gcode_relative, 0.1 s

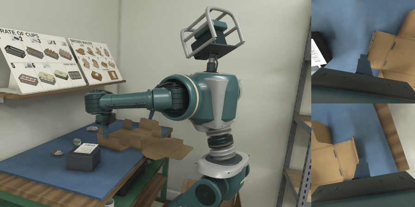R 597 -264 96, 26 4 -96, 18 -98 1, 0. L 508 201 95, -1 1 -100, 19 -98 -1, 0. Base. Camera -436 928 518, 63 -75 -19, -76 -65 6

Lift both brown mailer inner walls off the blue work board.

T1 G91 G1 X-2.5 Y10.7 Z10.2 A0.0 B0.0 C0.0 S2.9
T2 G91 G1 X2.3 Y-10.3 Z10.6
